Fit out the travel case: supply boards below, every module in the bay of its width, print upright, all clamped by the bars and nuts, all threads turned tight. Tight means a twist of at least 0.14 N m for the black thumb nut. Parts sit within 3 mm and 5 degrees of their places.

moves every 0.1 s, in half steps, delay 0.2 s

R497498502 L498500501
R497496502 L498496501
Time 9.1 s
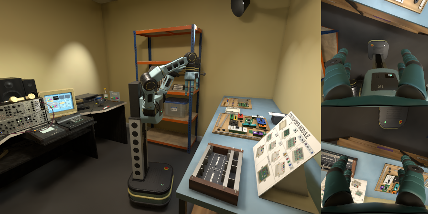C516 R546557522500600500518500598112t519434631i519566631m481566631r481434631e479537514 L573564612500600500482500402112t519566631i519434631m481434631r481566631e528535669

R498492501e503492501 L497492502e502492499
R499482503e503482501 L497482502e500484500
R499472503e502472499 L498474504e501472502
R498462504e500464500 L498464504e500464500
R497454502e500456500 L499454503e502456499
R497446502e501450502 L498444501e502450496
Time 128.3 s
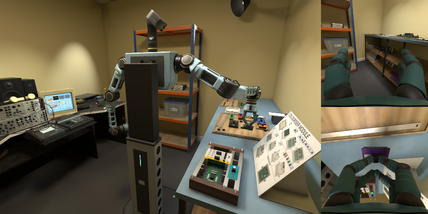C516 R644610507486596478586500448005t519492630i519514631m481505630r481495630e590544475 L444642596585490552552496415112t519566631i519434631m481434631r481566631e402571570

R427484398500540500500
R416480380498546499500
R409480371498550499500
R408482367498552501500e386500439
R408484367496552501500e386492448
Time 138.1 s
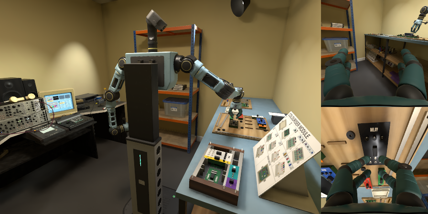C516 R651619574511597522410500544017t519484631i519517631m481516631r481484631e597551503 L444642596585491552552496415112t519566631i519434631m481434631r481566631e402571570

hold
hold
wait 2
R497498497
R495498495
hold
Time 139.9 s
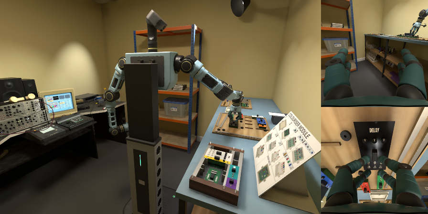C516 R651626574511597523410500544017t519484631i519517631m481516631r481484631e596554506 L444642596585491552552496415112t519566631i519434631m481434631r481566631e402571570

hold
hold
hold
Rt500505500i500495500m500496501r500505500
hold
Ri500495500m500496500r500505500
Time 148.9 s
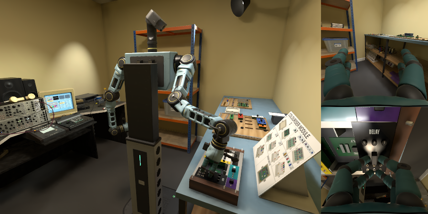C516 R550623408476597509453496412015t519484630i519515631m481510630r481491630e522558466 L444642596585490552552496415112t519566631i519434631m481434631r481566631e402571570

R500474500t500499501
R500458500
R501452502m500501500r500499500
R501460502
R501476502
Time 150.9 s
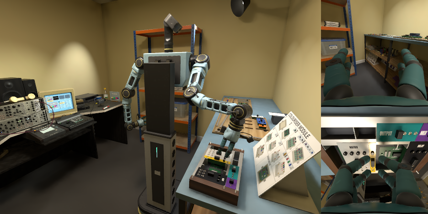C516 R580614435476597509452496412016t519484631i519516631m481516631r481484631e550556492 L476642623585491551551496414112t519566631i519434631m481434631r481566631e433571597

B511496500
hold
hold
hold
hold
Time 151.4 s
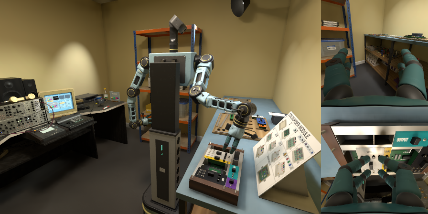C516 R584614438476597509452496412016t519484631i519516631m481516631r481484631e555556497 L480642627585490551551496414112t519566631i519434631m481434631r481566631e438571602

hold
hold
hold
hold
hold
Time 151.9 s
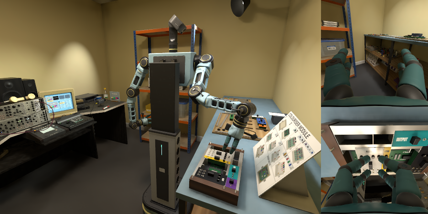C516 R584614439476597509452496412016t519484631i519516631m481516631r481484631e555556497 L480642628585490551551496414112t519566631i519434631m481434631r481566631e438571602

hold
hold
R507478510
R517460522
R537450552
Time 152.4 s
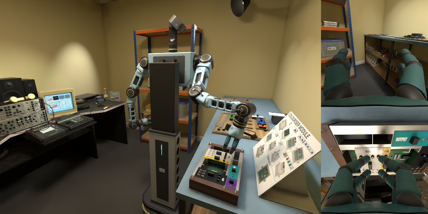C516 R585613439476597509452496412016t519484631i519516631m481516631r481484631e555556497 L480642628585490551551496414112t519566631i519434631m481434631r481566631e438571602

R560456581
R578472607500498500500e501526527
R590484620501496502500e500512515
R595496625502488501500e496494495
R595500625504480501500e504490486
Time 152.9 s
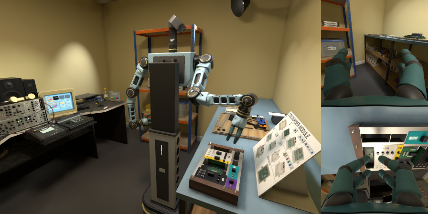C516 R599606458476597507454495411016t519484631i519516631m481516631r481484631e553560501 L480642628585490551551496414112t519566631i519434631m481434631r481566631e438571602

R594502623504468499500e516488477
R596500621504458499500e536498480
R599500618504444499500e554502479
R601500615504430499500e568492469
R604500612502414501500e583486462
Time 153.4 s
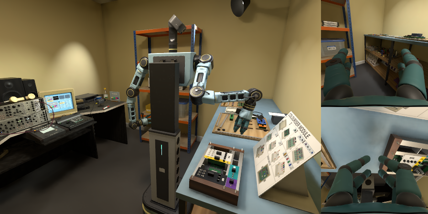C516 R617606480474597502476495403016t519484631i519516631m481516631r481484631e558558497 L480642628585490551551496414112t519566631i519434631m481434631r481566631e438571602

R605500608502400501500e596482463
R605500600504388501500e604482471
R602500592504382499500e606478477
R598500583502378499500
R594500576502376499500
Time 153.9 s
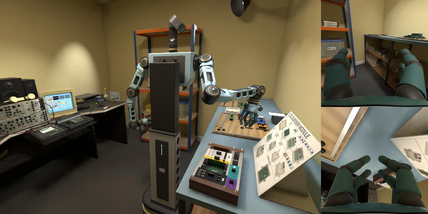C516 R639606501478596485547497412016t519484631i519516631m481516631r481484631e578555490 L480642628585490551551496414112t519566631i519434631m481434631r481566631e438571602

R590498568502374501500e584472495
R586498563502374501500
R583498560502374499500
R580500557502374499500e555478503
R578500555502374499500e541496513
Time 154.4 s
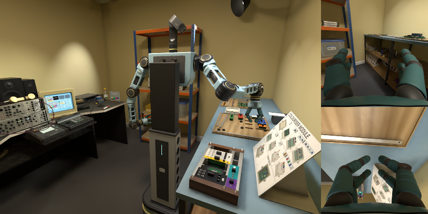C516 R659606516497596474599498483016t519484631i519516631m481516631r481484631e597548489 L480642628585490551551496414112t519566631i519434631m481434631r481566631e438571602

R576498556502374499500e533502516
R572498559500374500500e528506519
R570498559500374500500e533496514
R569498560500374500500
R567498562500374500500e539486512
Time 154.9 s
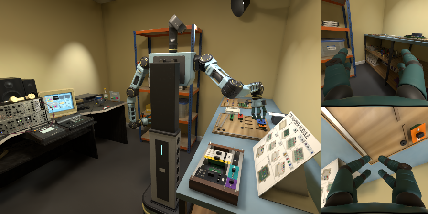C516 R675606528518597482573499568016t519484631i519516631m481516631r481484631e605548492 L480642628585490551551496414112t519566631i519434631m481434631r481566631e438571602

R563498563499374498500e538490516
R562498566501374498500
R558502565499374498500
R556504565499374498500
R553510562499376498500
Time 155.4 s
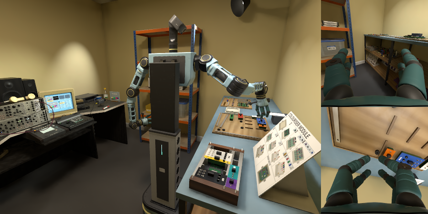C516 R689606541525597503491500600016t519484631i519516631m481516631r481484631e614544495 L480642628585490551551496414112t519566631i519434631m481434631r481566631e438571602

R550520561502378499500
R544534554502390499500
R535548544501406498500
R525554528501434496500
R514552515501460496500
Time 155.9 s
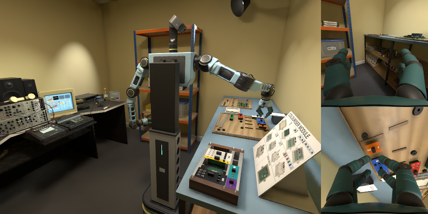C516 R699614555513597521416499555016t519484631i519516631m481516631r481484631e628539505 L481642628585490551551496414112t519566631i519434631m481434631r481566631e438571602

R506536507
hold
hold
R498500499
hold
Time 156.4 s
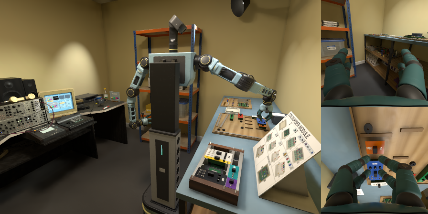C516 R701619556512597523410500544016t519484631i519516631m481516631r481484631e630541511 L480642628585490551551496414112t519566631i519434631m481434631r481566631e438571602

hold
hold
hold
R498498499
hold
hold
R498498499
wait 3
R496510501
R497522503501500502500
R497530503
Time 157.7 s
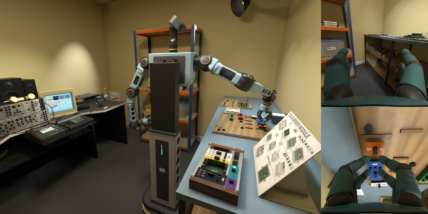C516 R700620556512597523410500544016t519484631i519516631m481516631r481484631e630541510 L480642628585490551551496414112t519566631i519434631m481434631r481566631e438571602

R497532503
R496530501
R496526499
R498516499
hold
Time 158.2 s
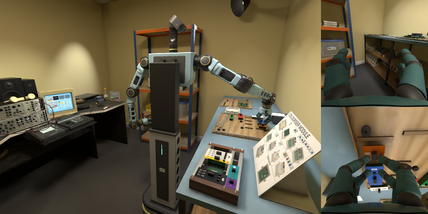C516 R700627556511597523410499544016t519484631i519516631m481516631r481484631e630545514 L480642628585491551551496414112t519566631i519434631m481434631r481566631e438571602

R498500501
hold
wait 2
Rt500505500i500495500m500495500r500505500
hold
Rt500505500i500495500r500505500
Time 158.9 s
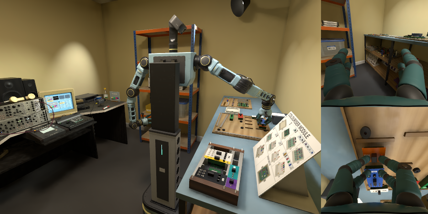C516 R700628556511597523410499544013t519486631i519514631m481515631r481485631e630545514 L480642628585490551551496414112t519566631i519434631m481434631r481566631e438571602

Rt500501500i500495500m500495500r500505500
Ri500500499m500495500r500505500
Ri500500499m500495500r500505500
Rm500495500r500505500
Rt500505498i500493498m500495498r500505498
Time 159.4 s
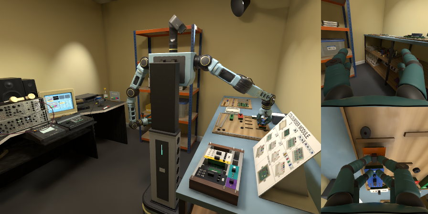C516 R700628556511597523410499544010t519487632i519513631m481508631r481492631e630545514 L480642628585490551551496414112t519566631i519434631m481434631r481566631e438571602

Rt500514494i500480491m500483491r500517491
Rt500521489i500469482m500473481r500527481
R498484501t500522488i500466479m500470479r500530479
R498462501
R497430497500502500500
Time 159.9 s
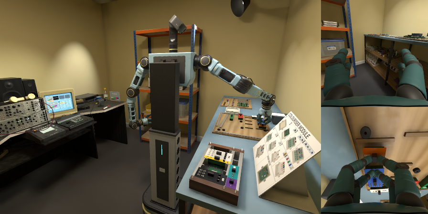C516 R700627556511597523410499544005t519490630i519511631m481505630r481495630e630545514 L480642628585490551551496414112t519566631i519434631m481434631r481566631e438571602

R494402493500506500500
R481388483500520500500
R463388465501540502500
R441406438501566502500e422510420
R421434410501594502500e386548426
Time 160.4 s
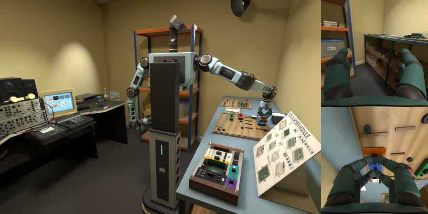C516 R698609554513597522415499553005t519490630i519511631m481505630r481495630e627538503 L481642628585490551551496414112t519566631i519434631m481434631r481566631e438571602

R406462387498614501500e361570439
R395484378498626501500e354558447
R390496375498628501500e359538456
R388500373501630502500e364524467
R386500374501630502500e366522481
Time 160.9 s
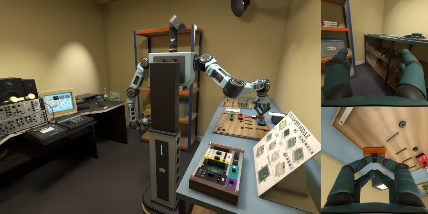C516 R677600529526597504487499599005t519490630i519511631m481505630r481495630e599548489 L480642628585490551551496414112t519566631i519434631m481434631r481566631e438571602

R384500374501630502500e370522497
R382500375499628502500e376522510
R382500375499628502500
R380502376499630502500
R381502379499630502500
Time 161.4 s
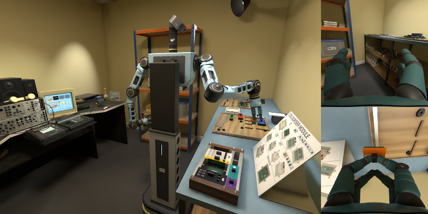C516 R652599502519597483572498569005t519490630i519511631m481505630r481495630e571552489 L480642628585490551551496414112t519566631i519434631m481434631r481566631e438571602

R382502381499630502500
R382502383499630502500
R385502385499630502500
R385502387497630503500
R390502389497628503500
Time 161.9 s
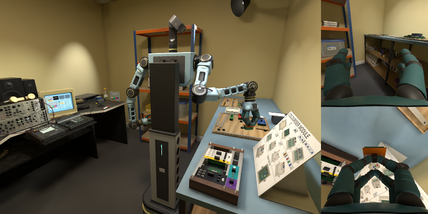C516 R630599479500597475600498491005t519490630i519511631m481505630r481495630e554556496 L480642628585490551551496414112t519566631i519434631m481434631r481566631e438571602

R395502390496628501500
R401504391498630501500
R405502391498630501500
R408502393499630502500
R410502394497628503500
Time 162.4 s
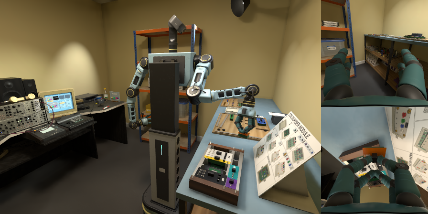C516 R607599455480597486551498414005t519490630i519511631m481505630r481495630e552558499 L480642628585490551551496414112t519566631i519434631m481434631r481566631e438571602

R418510400497622503500
R429522410497612503500
R442538427496594501500
R458556447496568501500i500466478
R473566470498544501500
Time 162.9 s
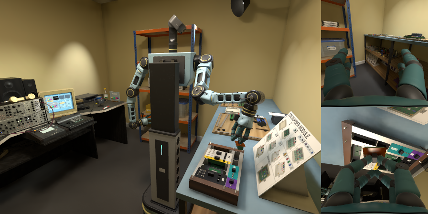C516 R591602434475597506468498405005t519490630i519511631m481505630r481495630e561555493 L480642628585490551551496414112t519566631i519434631m481434631r481566631e438571602

R486568487
R495556497498510501500
hold
hold
R499504502
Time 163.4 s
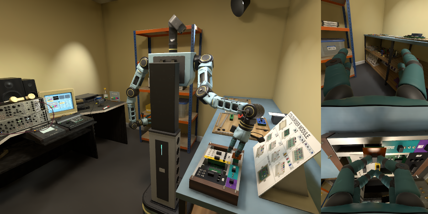C516 R587615430476597511450497413005t519490630i519511631m481505630r481495630e566556492 L480642628585490551551496414112t519566631i519434631m481434631r481566631e438571602

hold
hold
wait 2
R503500503
hold
R503500503
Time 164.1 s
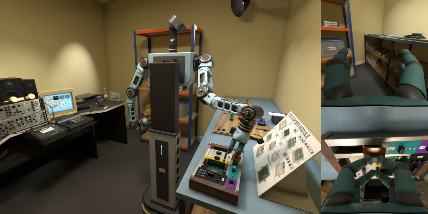C516 R587615430476597510450497413005t519490630i519511631m481505630r481495630e565556492 L480642628585490551551496414112t519566631i519434631m481434631r481566631e438571602

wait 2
R501500504500498500500
R500502508500496500500
R499506511
R498508509
R499510504500498500500
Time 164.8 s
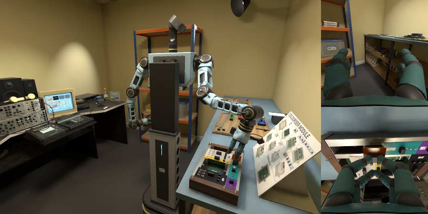C516 R587615431476597510451497413005t519490630i519511631m481505630r481495630e565556493 L480642628585490551551496414112t519566631i519434631m481434631r481566631e438571602

R501512502
R501512502
R501512502
R501510502
R501512504t499520490
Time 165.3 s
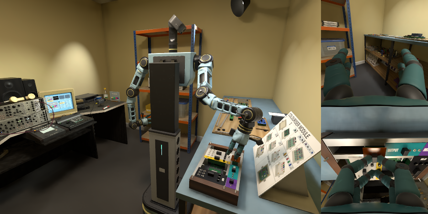C516 R587618431476597510452497412005t519490630i519511631m481505630r481495630e565557493 L480642628585490551551496414112t519566631i519434631m481434631r481566631e438571602

R501512504
R501512504
R501510504
R501510504
R501510504
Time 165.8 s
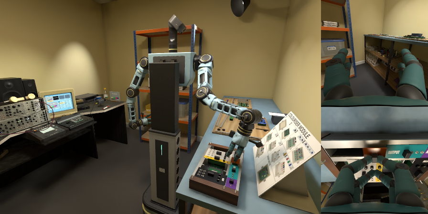C516 R587621431476597510452497412005t519490630i519511631m481505630r481495630e566557494 L480642628585490551551496414112t519566631i519434631m481434631r481566631e438571602

R501510504
R503508503
R503508503
hold
hold
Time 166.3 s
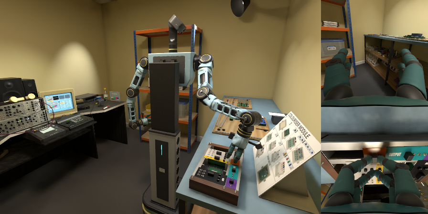C516 R587623431476597510452497412005t518490630i519511631m481505630r481495630e567558494 L480642628585490551551496414112t519566631i519434631m481434631r481566631e438571602

R501502504
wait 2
R501500504t500510496i500481491m500484492r500516492
R501498504t500501500i500501500m500501500r500501500
Rt500498500i500502500m500502500r500498500
Rt500496500i500504500m500504500r500496500
Rt500495499i500503499m500503499r500496499
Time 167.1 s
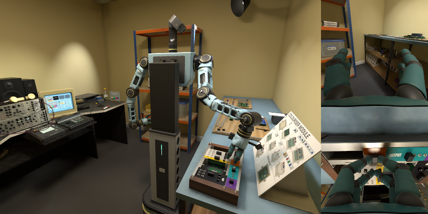C516 R587623431476597510452497412009t519489631i519514631m481507631r481494631e567558494 L480642628585490551551496414112t519566631i519434631m481434631r481566631e438571602

Rt500497500
Rt500499500m500502500
Ri500500501m500505501r500494501
R503486503498498501500t500499501i500500501m500506501r500494501
R506464507498494501500
R518452528500476500500
